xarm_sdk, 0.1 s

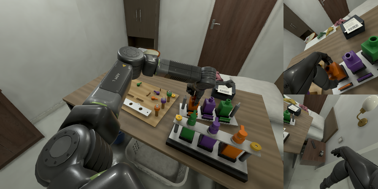R 365 -335 1190, 0 0 -100, 100 0 0, 96, tips 15 -12 123, 21 106 124, 4 106 125, -13 107 122, -28 104 102. L 588 309 948, -1 0 -100, -76 -65 1, 58, tips 15 -10 124, 24 -83 125, 6 -83 125, -10 -40 66, -22 -39 59. Base. Head 54 37. Camera 64 70 1393, 44 65 -62, 81 -59 -3
right.set_servo_cartesian([364.9, -334.9, 1190.5, -179.8, -0.1, 90.0])
right.set_gripper_position(850)
right.move_thumb(15.0, -12.1, 123.1)
right.move_index(21.1, 105.7, 124.2)
right.move_middle(4.0, 106.3, 125.3)
right.move_ring(-12.5, 106.7, 121.6)
right.move_little(-28.1, 104.4, 102.2)
left.set_servo_cartesian([588.3, 309.2, 947.7, 179.5, 0.1, -49.8])
left.set_gripper_position(512)
left.move_thumb(14.9, -10.5, 124.2)
left.move_index(23.9, -83.2, 125.0)
left.move_middle(6.3, -83.3, 125.4)
left.move_ring(-9.6, -40.1, 65.5)
left.move_little(-21.7, -39.3, 59.1)
base.move(0.0, 0.0, 0.0)
head.move(54.0, 37.1)

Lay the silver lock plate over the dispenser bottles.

right.set_servo_cartesian([364.7, -335.0, 1190.4, -179.9, -0.1, 90.0])
right.move_thumb(14.9, -12.0, 123.1)
left.set_servo_cartesian([585.2, 312.5, 987.0, 179.5, 0.2, -50.0])
left.set_gripper_position(510)
left.move_thumb(15.0, -10.6, 124.2)
left.move_index(24.0, -83.0, 125.0)
left.move_middle(6.3, -83.1, 125.4)
left.move_ring(-9.7, -40.7, 64.9)
left.move_little(-21.5, -39.3, 59.2)
